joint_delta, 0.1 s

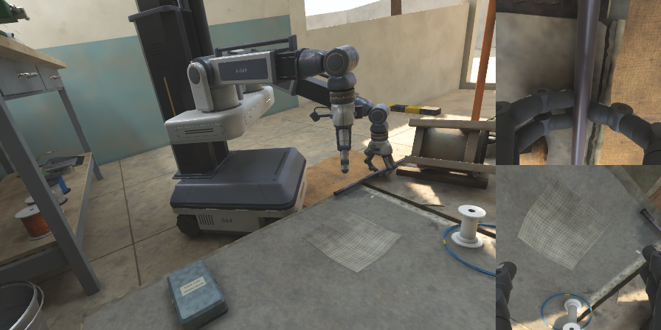R joints 24 88 40 0 -88 -114, 469 -360 239, 0 0 -100, 0 100 0, 126, tips 0 -75 146, 12 74 147, -12 74 147. L joints -19 67 206 1 -65 -25, 599 -19 9, 2 -2 -100, -73 69 -3, 9, tips 0 16 128, 12 -10 130, -12 -10 131. Torso joints 184. Camera 468 -1070 537, -34 86 -38, 94 30 -17

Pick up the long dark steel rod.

R500499500500501500500 L500503498500497500491t500489494i500511494m500511494
